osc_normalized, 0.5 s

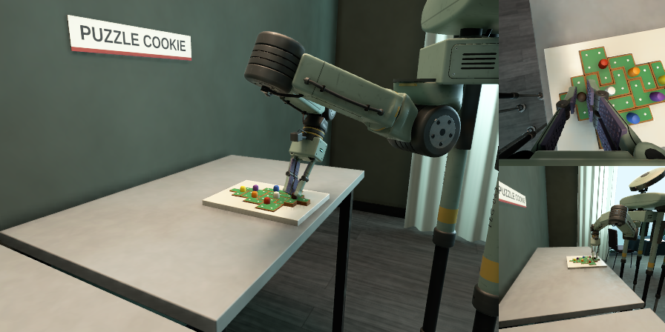R 506 -86 53, 24 43 -87, 87 -49 0, 17. Base. Camera 421 811 336, 22 -95 -24, -97 -23 0

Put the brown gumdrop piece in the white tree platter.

[-0.001, 0.001, -0.040, 0.000, 0.000, 0.000, 0.78, 0.000, 0.000, 0.000]
